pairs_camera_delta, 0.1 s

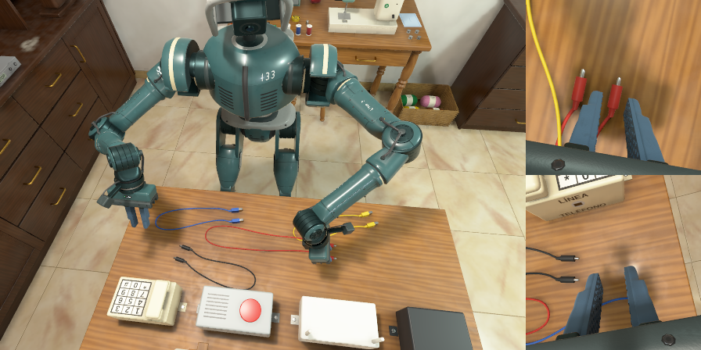R -344 134 809, -3 85 52, -99 -9 8, 24. L 193 234 861, 39 54 74, -12 83 -54, 24. Base. Camera 888, -2 -55 -83

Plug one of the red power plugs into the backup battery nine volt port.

R: position x=+0 y=+0 z=+0 | L: position x=+5 y=+9 z=+8 rotation rx=-0.4 ry=+0.3 rz=+0.2 | base forward=+0 left=+0 turn_left=+0.0
